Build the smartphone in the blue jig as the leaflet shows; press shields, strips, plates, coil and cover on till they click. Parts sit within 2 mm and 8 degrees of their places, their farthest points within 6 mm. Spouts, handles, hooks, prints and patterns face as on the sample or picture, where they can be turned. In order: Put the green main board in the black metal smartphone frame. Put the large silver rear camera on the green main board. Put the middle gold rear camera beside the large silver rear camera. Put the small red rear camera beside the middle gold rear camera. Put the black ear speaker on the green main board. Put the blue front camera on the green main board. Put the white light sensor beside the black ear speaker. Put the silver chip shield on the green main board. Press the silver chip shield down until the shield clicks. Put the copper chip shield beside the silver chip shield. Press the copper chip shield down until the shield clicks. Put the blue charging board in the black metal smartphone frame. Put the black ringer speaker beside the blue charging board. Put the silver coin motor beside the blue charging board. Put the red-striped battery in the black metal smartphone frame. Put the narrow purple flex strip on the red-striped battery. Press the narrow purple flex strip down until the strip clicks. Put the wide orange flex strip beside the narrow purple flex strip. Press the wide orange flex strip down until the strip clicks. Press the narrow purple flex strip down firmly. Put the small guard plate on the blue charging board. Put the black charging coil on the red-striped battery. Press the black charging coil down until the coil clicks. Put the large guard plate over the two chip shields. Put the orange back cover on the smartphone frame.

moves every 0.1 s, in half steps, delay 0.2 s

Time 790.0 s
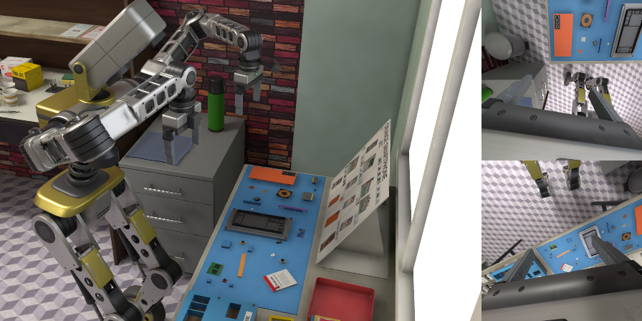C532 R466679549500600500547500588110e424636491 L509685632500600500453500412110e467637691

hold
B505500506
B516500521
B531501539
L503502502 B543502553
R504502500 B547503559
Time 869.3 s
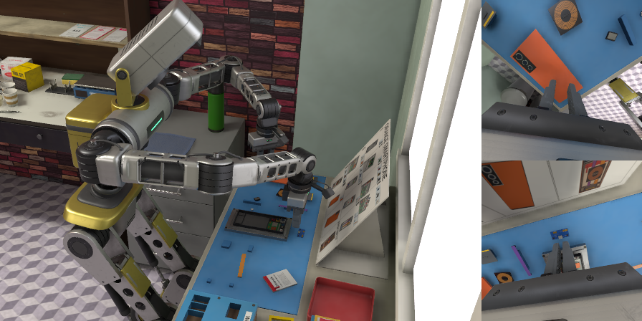C532 R545741553501600500473500404006e488670511 L525737624500600500407500462023e494677689

R500488500500500500512
R497478501
R486482504
R475494507
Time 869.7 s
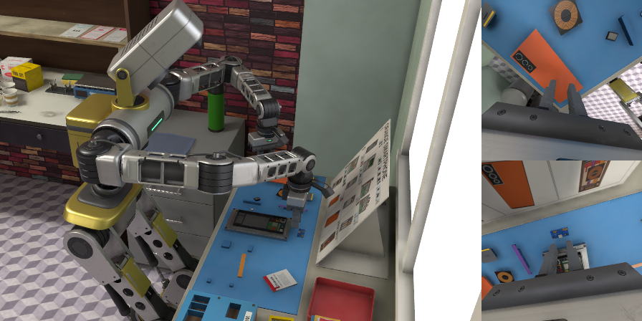C532 R545739553501600500473500404018e488669510 L525737624500600500407500462023e494677689

R481500505
R493500500
hold
hold
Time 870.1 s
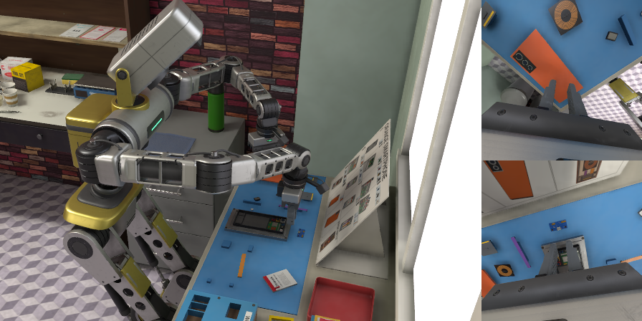C532 R541738554501600500472500404018e487668508 L525737624500600500407500462023e494677689

hold
R522500494500500500496
R543504490
R541524489
R526544494500498500500
R514540496
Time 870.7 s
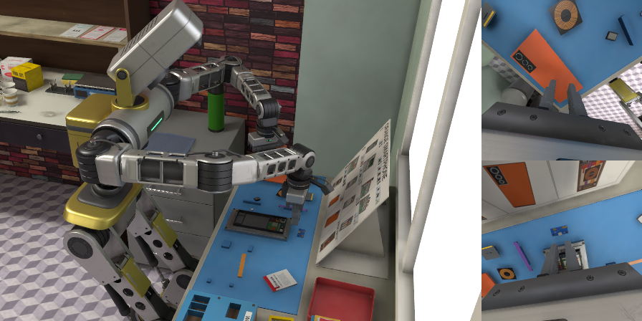C532 R547739553500600500472500404014e489671513 L525737624500600500407500462023e494677689

R505526499
R500512500
R500506500
R500504500
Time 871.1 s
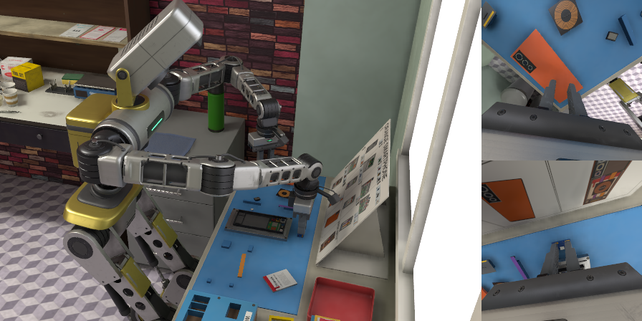C532 R549746552500600500473500404014e489675515 L525737624500600500407500462023e494677689

R500506500
hold
hold
hold
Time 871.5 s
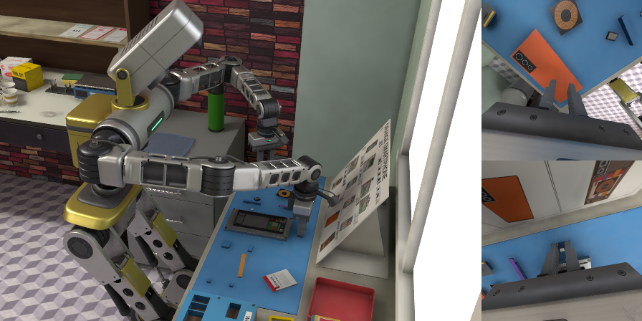C532 R549747552500600500473500404014e489675515 L525737624500600500407500462023e494677689

R500500500500500500494
hold
hold
hold
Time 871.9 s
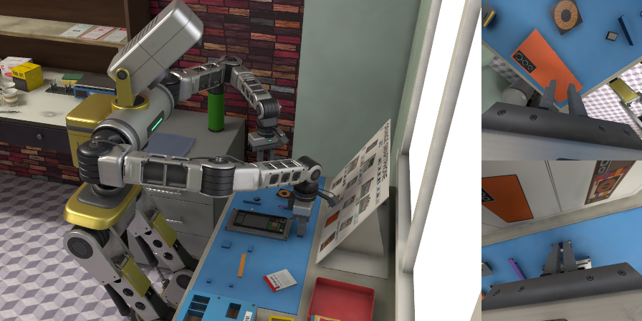C532 R549747552500600500473500404008e489675515 L525737624500600500407500462023e494677689

R500492500
R500482500
R487472502
R463468509
R435468516
R414474522
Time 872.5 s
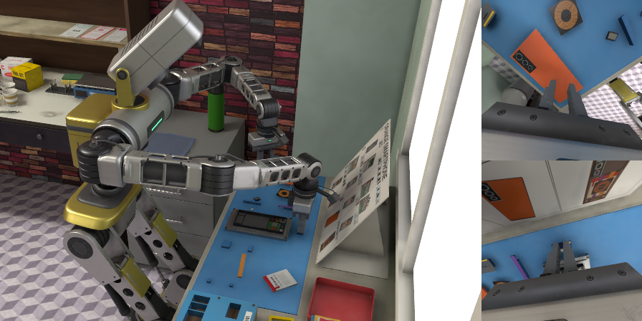C532 R548744552501600500473500404008e489673514 L525737624500600500407500462023e494677689

R401484524501498503500
R397490524
R396496526
R395502527
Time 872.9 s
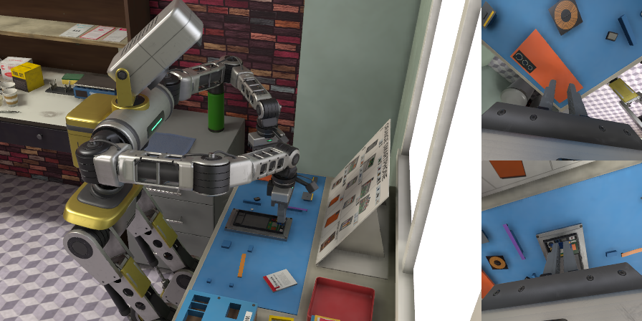C532 R529738557500600500474500403008e485665501 L525737624500600500407500462023e494677689

R406508523500498500500e493480489
R426512517e496486495
R453516510
R481516505
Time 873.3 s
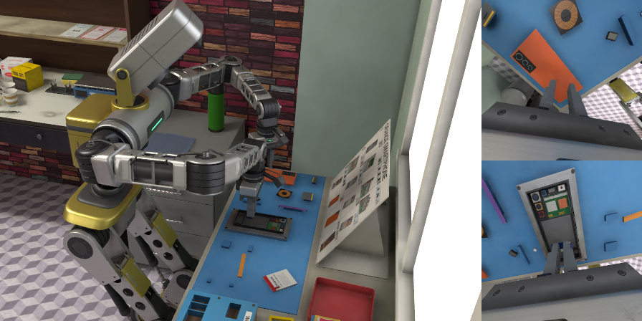C532 R510738562501600500475501403008e483662498 L525737624500600500407500462023e494677689

R496514502
hold
hold
hold
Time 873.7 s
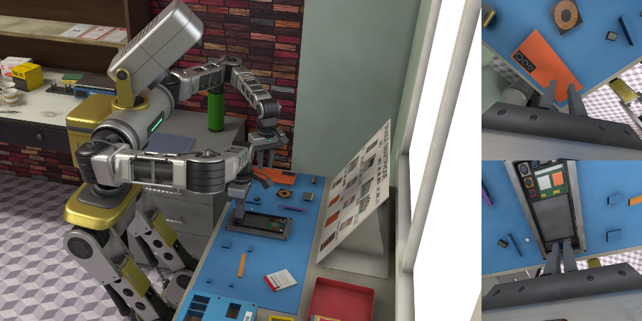C532 R504741564501600500475500403008e484662499 L525737624500600500407500462023e494677689

R500506500
R500512500
R498512499
hold
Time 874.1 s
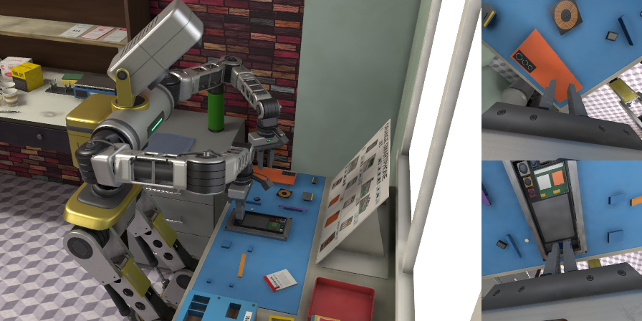C532 R504743564500600500475500403008e484663499 L525737624500600500407500462023e494677689

hold
hold
R502500501500500500503
hold
R500496500
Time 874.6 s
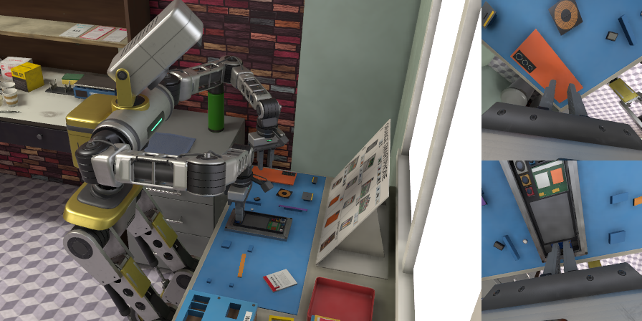C532 R504744564500600500475500403011e484663499 L525737624500600500407500462023e494677689

R498488499
R498482499
R500484500
R500488500
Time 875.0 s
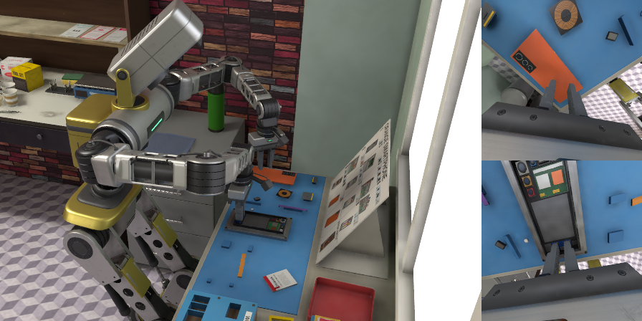C532 R504742564500600500475500403011e484663499 L525737624500600500407500462023e494677689

hold
hold
hold
R511488469500514500540 L493492473
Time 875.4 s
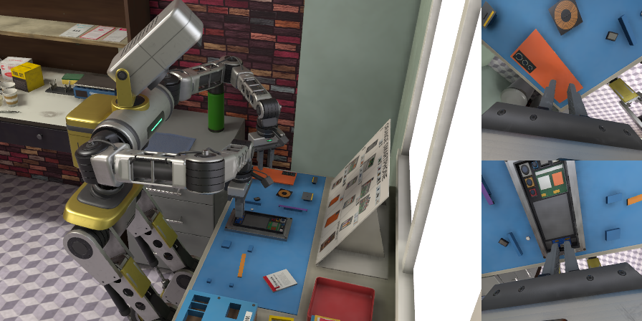C532 R504740564500600500475500403011e483661498 L525737624500600500407500462023e494677689

R522478437500528500540 L486484444
R530478411500534500540 L482488418
R533486399499534502535 L480500410
R536492394499534502500 L479514407
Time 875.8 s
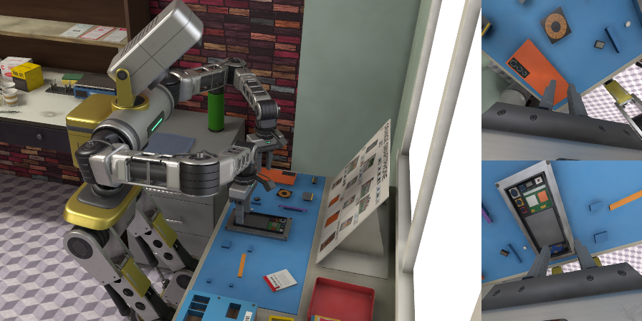C532 R507737555500600500463500407051e481660493 L523735616500600500407500462023e497677686

R537494392500534500500 L479524412e547512426
R536496394500534500500 L484534435
R538498393500534500500 L491536460
R536502394500532500500 L496532484500500500500
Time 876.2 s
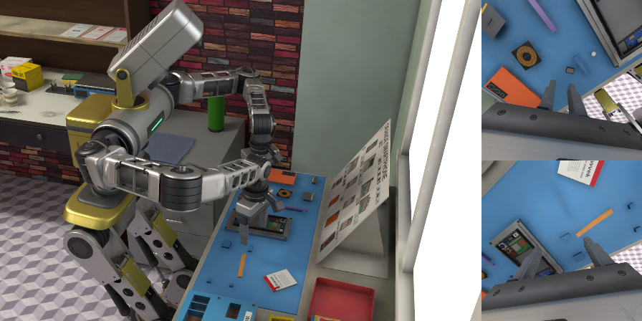C532 R515735529500600500438500421082e470660477 L518740596500600500407500462023e509680668

R537502392498532499500 L499522495
R537502392498534499500 L500516500
R535504398500534500500 L500516500
R530508416500534500500 L500512500
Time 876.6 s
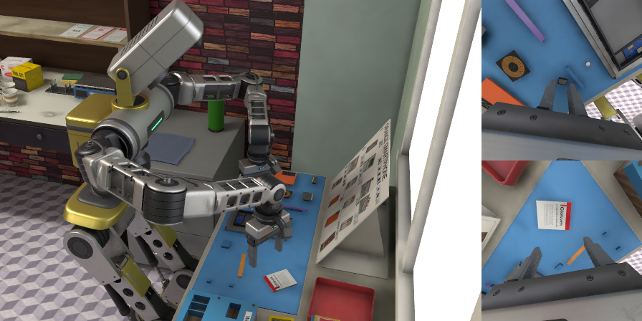C532 R522735509500600500423500436082e464661471 L517745594500600500407500462023e510683666

R522512437498532499500e495502497 L500508500
R513508466498520499500
hold
hold
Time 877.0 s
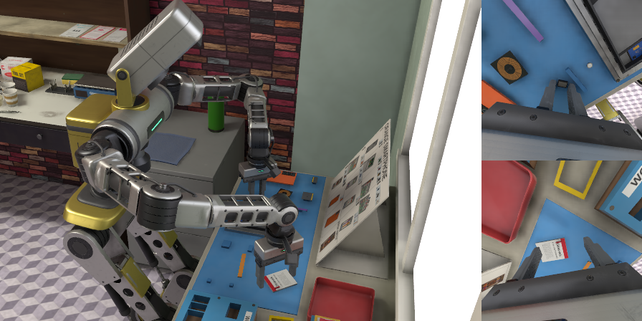C532 R528737492500600500410500457082e462663469 L517747594500600500407500462023e510684666

R499500502
L500500500500500500492
hold
hold
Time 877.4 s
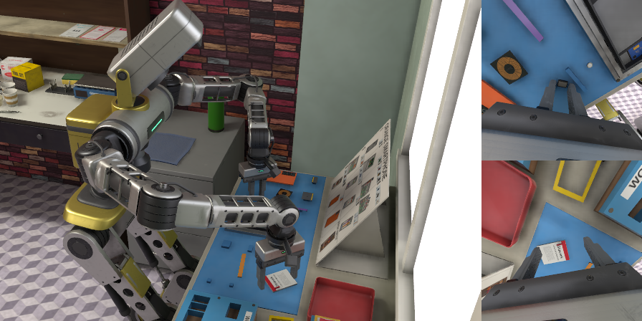C532 R528737492500600500410500457082e462663469 L517747594500600500407500462017e510684666

hold
L500498500
L500488500
L500476500500494500500
L500474496500468500500
L497478489500442500500e505490491
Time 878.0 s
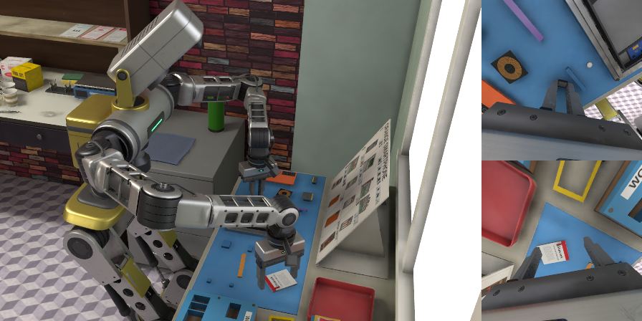C532 R528737492500600500410500457082e462663469 L517746594500600500407500462017e510684666

L493480480500428500500e509492480
L492484474500424500500
L491488472500424500500
L490490469500424500500
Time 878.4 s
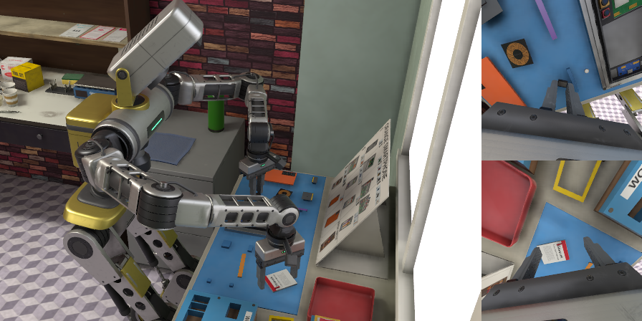C532 R528737492500600500410500457082e462663469 L516740591500600500431500427017e512682663

L488492468500424500500
L488494468500424500500
L489496466500424500500e510502467
L489498466500424500500e509504468
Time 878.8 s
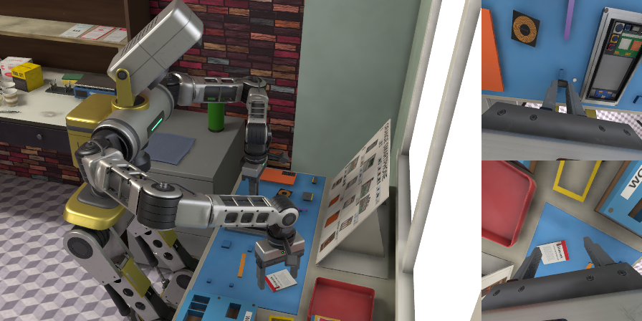C532 R528737492500600500410500457082e462663469 L514739586500600500473500404017e513683658

L488500468500424500500e507506467
L488500468500424500500e506508465
L489500466500424500500
L489502466498424499500
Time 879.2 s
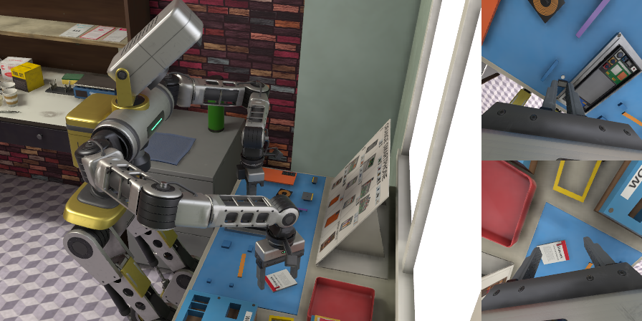C532 R528737492500600500410500457082e462663469 L512738578500600500535500406017e516685649

L488504468498426499500
L490506469500428500500
L493506480500446500500
L496504491500466500500
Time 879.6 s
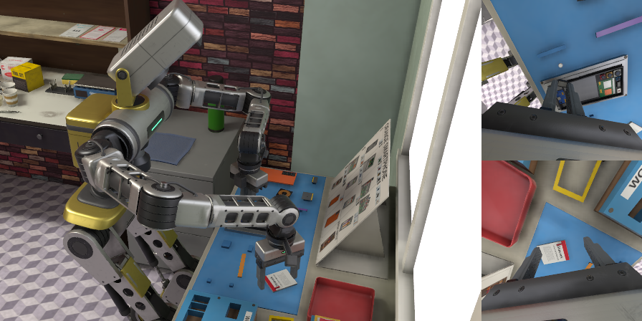C532 R528737492500600500410500457082e462663469 L509738572500600500574500433017e516687644

L499502497500476500500
L500502496500478500500
L499504495500480500500
L496502491498482499500e485558487
